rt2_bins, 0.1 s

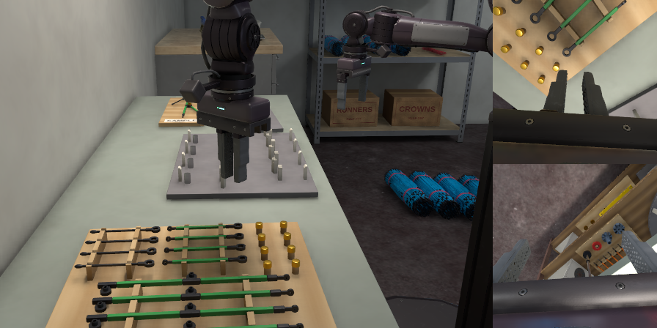R 353 -147 80, 0 0 -100, 0 100 0, 110. L 188 559 122, 0 0 -100, 100 -6 0, 18. Base. Camera -298 1130 412, 59 -73 -35, -78 -63 0

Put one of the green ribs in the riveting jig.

0 128 128 128 128 128 128 0 117 147 128 128 128 103 213 128 128 128
